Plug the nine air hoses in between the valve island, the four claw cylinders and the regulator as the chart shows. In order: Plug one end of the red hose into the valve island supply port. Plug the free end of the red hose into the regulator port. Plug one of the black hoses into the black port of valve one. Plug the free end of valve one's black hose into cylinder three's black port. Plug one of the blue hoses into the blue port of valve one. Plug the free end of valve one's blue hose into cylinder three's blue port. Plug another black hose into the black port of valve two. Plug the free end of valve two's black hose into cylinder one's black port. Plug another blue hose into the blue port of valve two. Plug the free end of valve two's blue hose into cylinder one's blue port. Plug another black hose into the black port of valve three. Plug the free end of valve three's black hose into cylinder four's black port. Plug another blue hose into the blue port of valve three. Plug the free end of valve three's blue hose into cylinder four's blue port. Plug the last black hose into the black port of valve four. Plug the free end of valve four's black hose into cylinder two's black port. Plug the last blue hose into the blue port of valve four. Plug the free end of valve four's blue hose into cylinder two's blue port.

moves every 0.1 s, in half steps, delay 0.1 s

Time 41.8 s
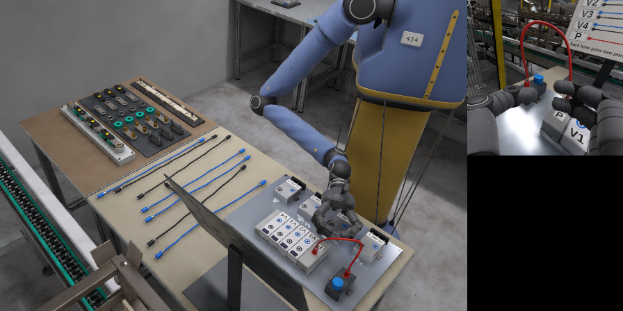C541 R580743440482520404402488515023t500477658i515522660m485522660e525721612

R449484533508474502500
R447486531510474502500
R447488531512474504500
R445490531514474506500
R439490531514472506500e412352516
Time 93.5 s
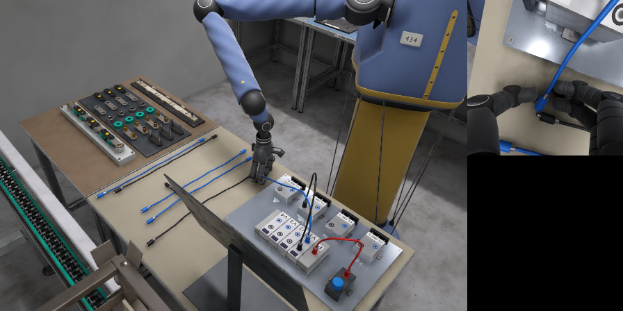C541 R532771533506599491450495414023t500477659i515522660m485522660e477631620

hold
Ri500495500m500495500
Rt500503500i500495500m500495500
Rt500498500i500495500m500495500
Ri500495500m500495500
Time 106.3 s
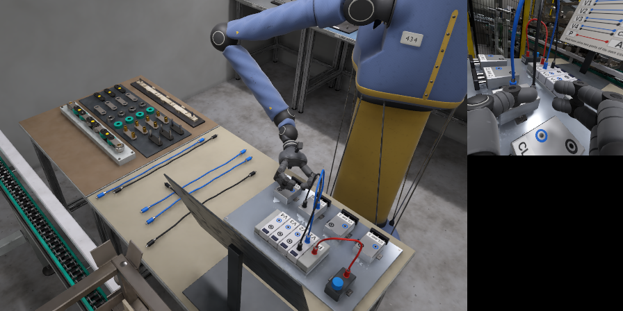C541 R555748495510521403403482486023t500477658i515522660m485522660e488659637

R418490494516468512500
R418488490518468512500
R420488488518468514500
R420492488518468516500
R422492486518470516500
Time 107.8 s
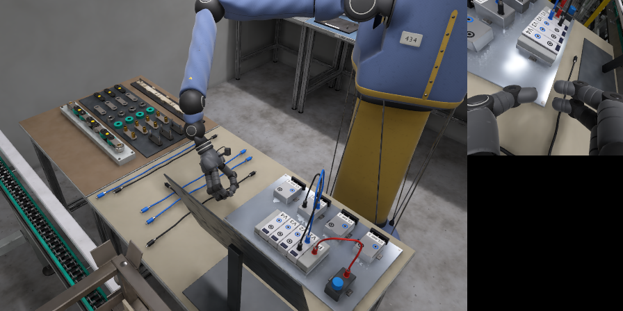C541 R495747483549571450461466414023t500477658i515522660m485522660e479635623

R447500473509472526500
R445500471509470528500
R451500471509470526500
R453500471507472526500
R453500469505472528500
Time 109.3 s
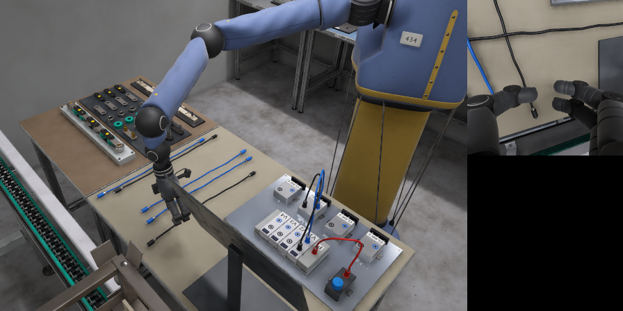C541 R452749460514598486552481417023t500477658i515522660m485522660e479642573

R445500457502470524500
R441504455504468522500
R439508453508470520500
R445508457508476516500
R457508467506482514500
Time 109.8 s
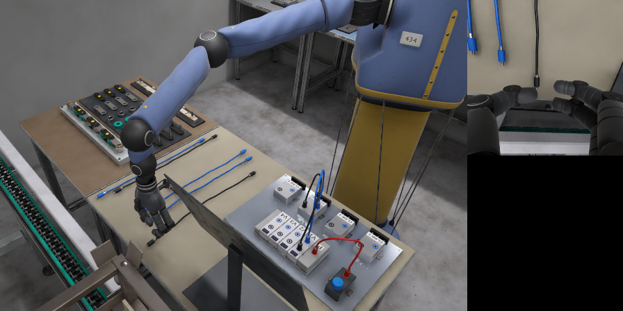C541 R435751449501600492576494435023t500477658i515522660m485522660e483641552

R474506481504490510500
R492500494502496506500
hold
hold
hold
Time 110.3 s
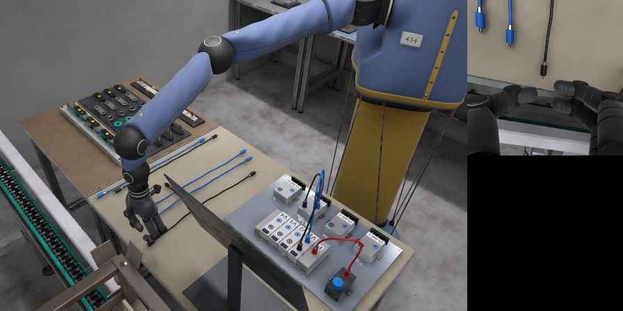C541 R429752446497600494580499440023t500477658i515522660m485522660e487640541

R504498500500500502500
R506502504
R512516514500502502500
R518532524500504502500
R521546532500506500500
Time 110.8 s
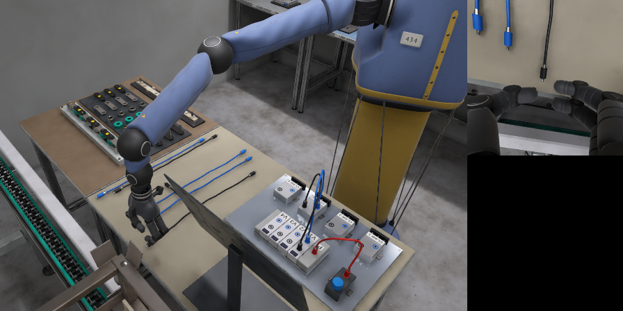C541 R430756447495600495579501439023t500477658i515522660m485522660e487641543

R521552532498508500500
R518550522
R510542512500502500500
R506532506500502500500
R504524502
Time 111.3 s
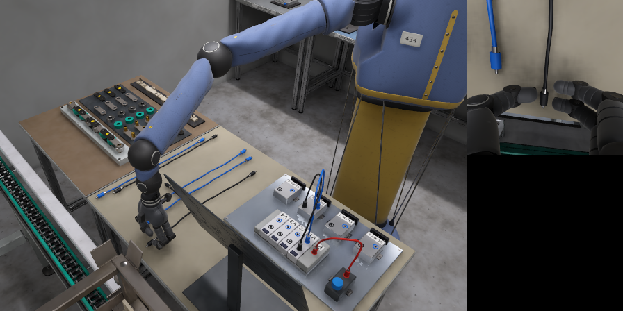C541 R434770453495600495576501435023t500477658i515522660m485522660e486649549

R502508502
Ri500500501
hold
hold
Rt500504500i500496501m500495500
hold
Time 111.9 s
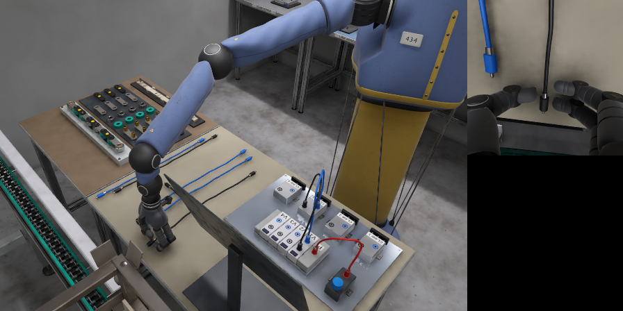C541 R434772453495600495576500435022t500477658i515522659m485522660e487650549

Rt500504500i500496501
Rt500503501i500496501m500495501
Rt500503501i500496501
Rt500503500i500496501m500495500
Rt500504500i500496501m500499500
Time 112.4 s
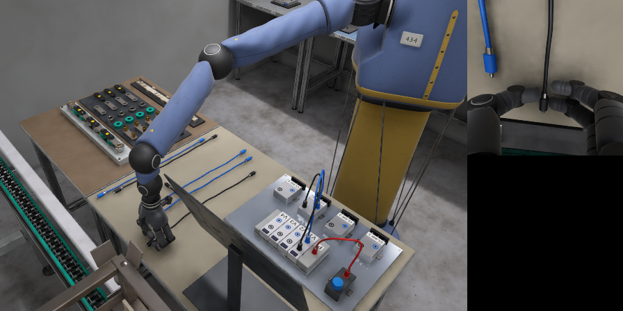C541 R434772453495600495576500435010t500483659i515516660m485515661e487650549

Rt500499499i500496500m500500499
Ri500496500
Ri500496500
Rt500499500i500496501
Ri500496501
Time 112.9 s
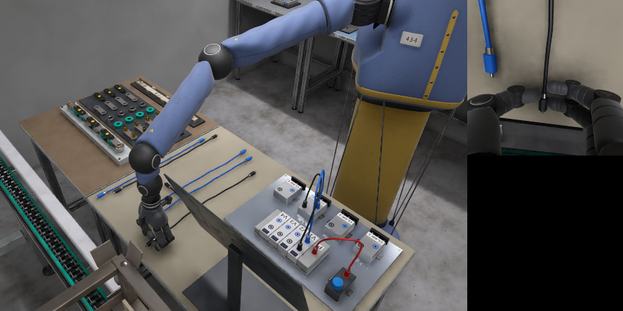C541 R434772453495600495576500435008t500482658i515511659m485515660e487650549

Ri500496501
Ri500496500
Ri500495500
hold
Rt500506498i500497499m500496499
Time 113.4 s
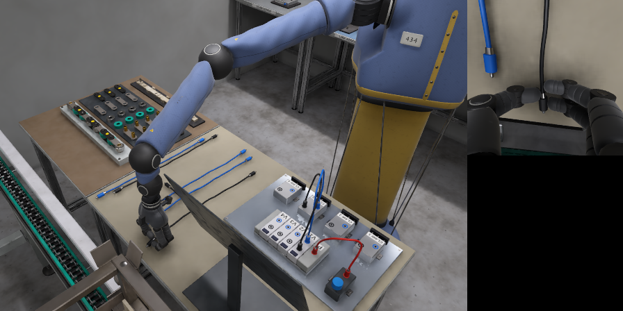C541 R434772453495600495576500435006t500482659i515506660m485515660e487650549

Rt500514493i500492495m500490495
Rt500520488i500486491m500484492
Rt500520487i500485490m500484491
Rt500519488i500485491
Ri500485491m500484492
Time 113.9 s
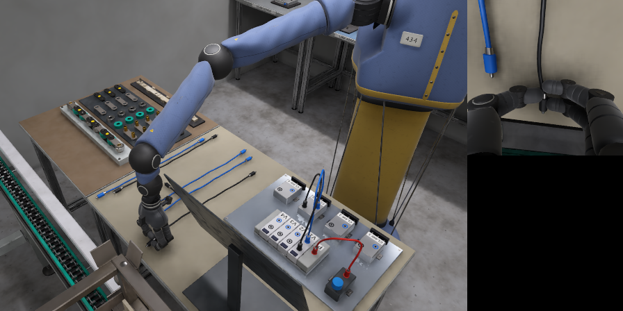C541 R434772453495600495576500435000t500486658i515505659m485513659e487650549

hold
Rt500519487
Ri500484490m500483491
R502490502
R504464502
R506432502t500518488i500486491m500485492
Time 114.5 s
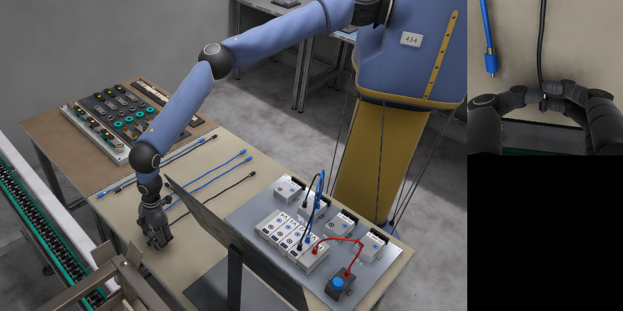C541 R434771453495600495576500435000t500486658i515505659m485512659e487650549

R512408508500504494500t500516491i500487493m500487494e488460506
R522398516502508488500t500517489i500486492m500485493
R540402525502512482500t500520487i500484490m500483491
R557412533502516478500t500520486i500483489e484454518
R567420535504516476500e486438520
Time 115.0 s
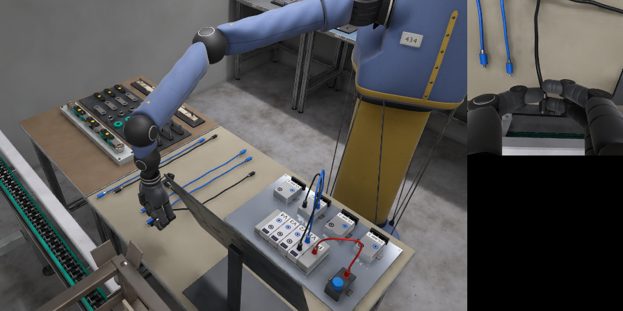C541 R442745458505600495570493428000t500486659i515505660m485512660e480636560

R573422535504518476500e486438522
R579430534505520474500e488444522
R583436532505520472500e490448520
R587440528505522470500m500482490e492452522
R592446522505524470500e492456522
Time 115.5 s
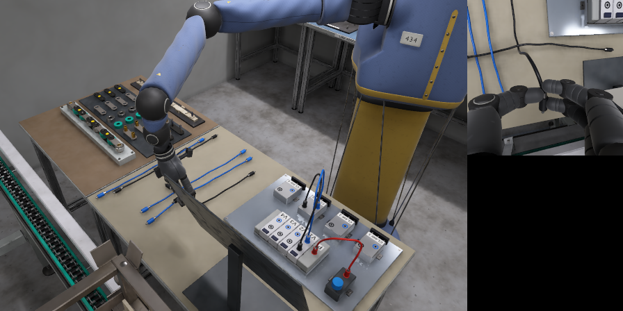C541 R464727466526596495552481417000t500486659i515505660m485512660e476619572

R592454518505524468500e494462520
R594462512505524468500e498474520
R592474508505524468500e498492520
R592482502505524468500
R588490496505524468500
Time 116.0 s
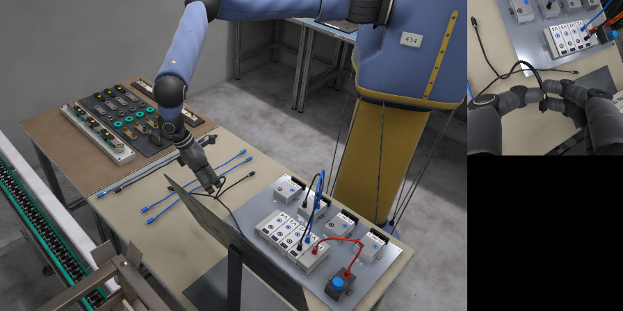C541 R487719468547588490528475407000t500486659i515505660m485512660e475613579

R586498492505524468500
R586504486505522468500
R584512482503522468500
R582520480503522466500
R580524478505522466500e502540504
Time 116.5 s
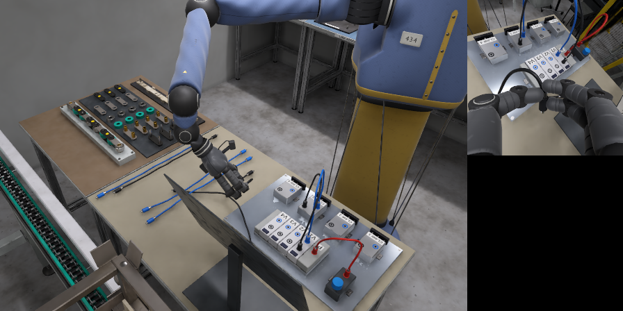C541 R512721464569570481498476403000t500486659i515504660m485512660e475622585

R579530474505522466500e502542498
R577536472503522466500
R575540470503520466500
R573544469503518464500
R569548465503518464500
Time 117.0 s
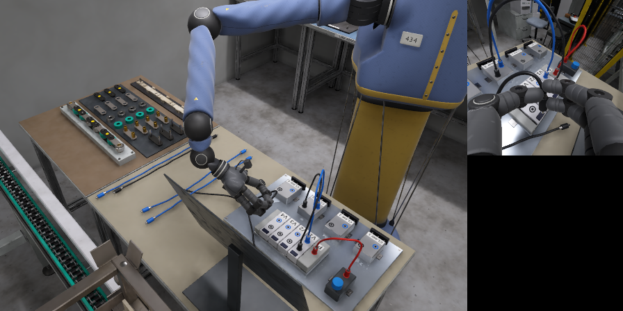C541 R531730456582550472477484404000t500486659i515504660m485512660e476632584

R565550463503518464500
R561550463503516464500
R557550465501514464500
R545542469499512468500
R530532477498508476500
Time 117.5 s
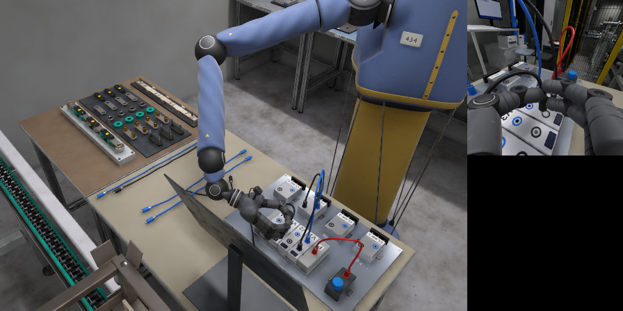C541 R548744445590520462462499408000t500486659i515504660m485512660e483659578

R516516488500506488500
R508504498500504496500
Rt500519488i500485491m500484492
Rt500516490i500488492m500487493
Rt500512493i500490494m500489495
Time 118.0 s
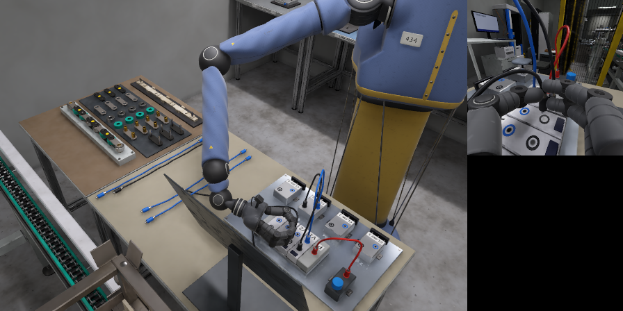C541 R550746443590515460459501409000t500486659i515504660m485512660e484664578

Rt500510494i500492495m500491496
hold
hold
R498502500498500500500
R496510498
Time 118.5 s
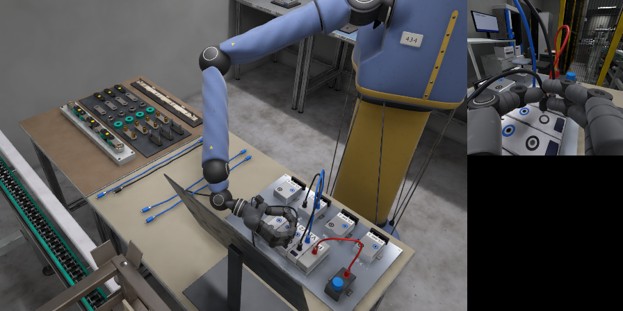C541 R549746443590515460459501409000t500486659i515505661m485513661e485664577

R498512498498500500500
R502512500
R500512502
R500514504500500502500
R500520504t500513492i500490493m500489494
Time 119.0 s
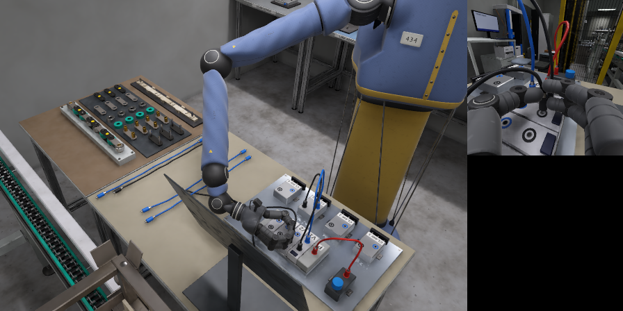C541 R549750443591514460460500408001t500485659i515505661m485513660e486666576

R498522502t500515491i500488492m500487493
R498526504t500517490i500486491m500486492
R498522502t500518488i500485490m500484491
R500524502t500520487i500484489m500483490
Rt500521486i500483488m500482490
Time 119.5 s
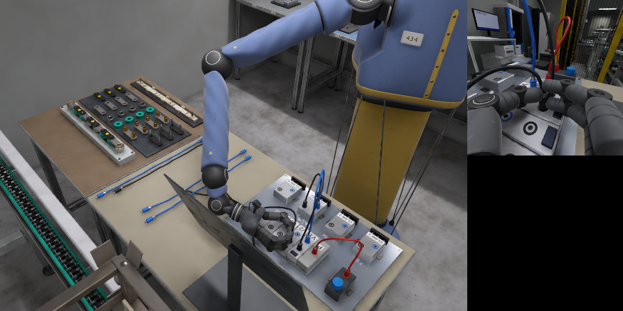C541 R548751443591515460460499408000t500486659i515504661m485512660e486667574

hold
hold
R502508500
R506494498
R506492498
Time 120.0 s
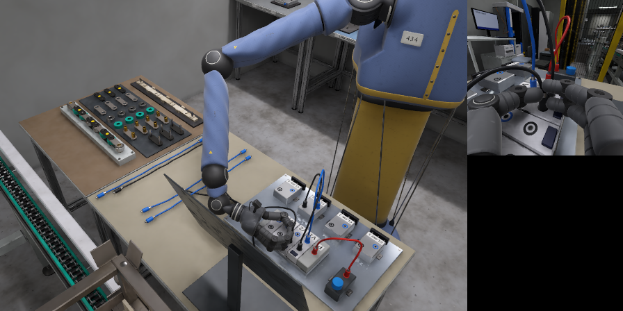C541 R548751443590515460460500408000t500486659i515504660m485512660e486667575

hold
hold
Rt500519487i500486490m500485491
Rt500508494i500498495m500495495
R504494500t500496500i500512499m500506499
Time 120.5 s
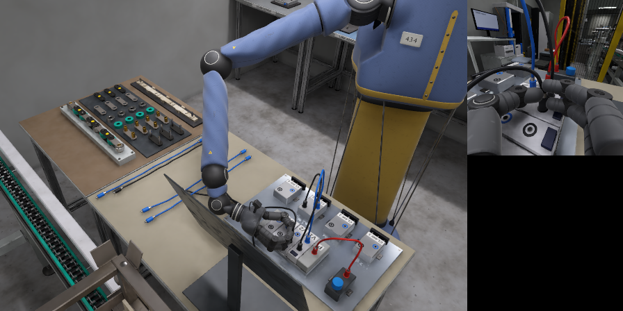C541 R548751443590515460460500409001t500486659i515505660m485512660e486667576

Rt500491501i500517500m500510500
Rt500490502i500516500m500510501
Rt500493500i500509500m500506501
Rt500498499i500503500m500502500
Ri500499500
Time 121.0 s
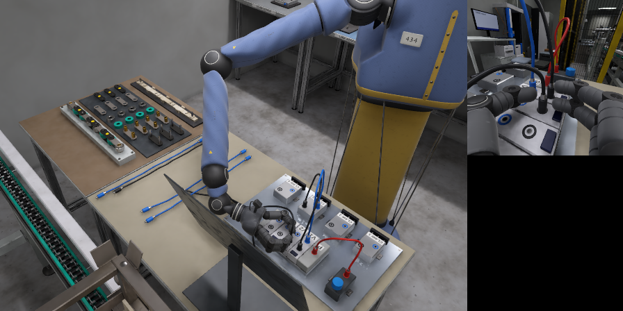C541 R549751442590515460460500409024t500476658i515522660m485522660e486667576

Rt500501500
hold
R488494508
R464490519
R437484527504502506500
R421478528510502518500e476434516
R415472530513504528500
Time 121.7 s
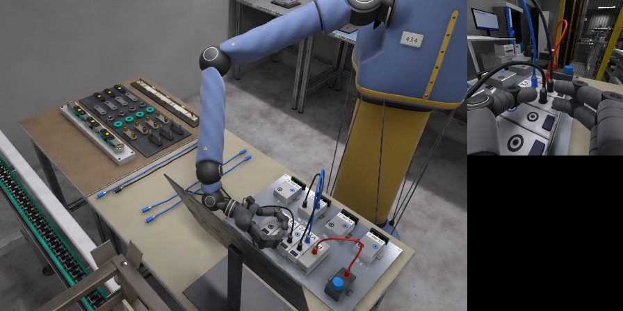C541 R538749447589519459458500409023t500477659i515522660m485522660e482659580

R419468530515506532500
R427472539517510534500
R433476547519512532500
R439480555519512530500
R447482559519514530500
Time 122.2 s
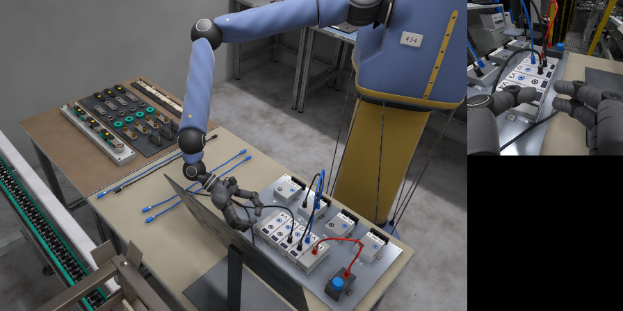C541 R518743456577547457451501413023t500477659i515522660m485522660e477642591

R453484563521516530500
R459488567521516528500
R465492571521516526500
R469494573521518526500
R470496575524518524500
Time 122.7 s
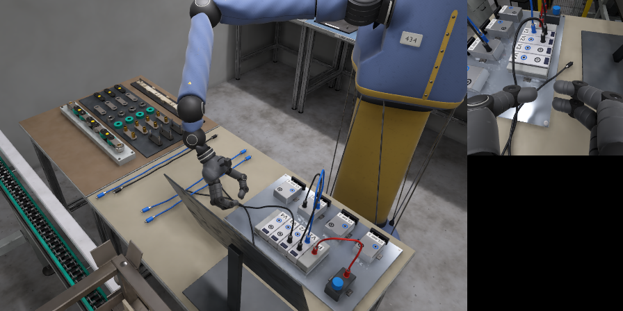C541 R503741476552575459436502423023t500477659i515522660m485522660e476627613

R474498575524518524500
R476500576524518524500
R478502576526518523500
R480504576528516523500
R482506574528516523500
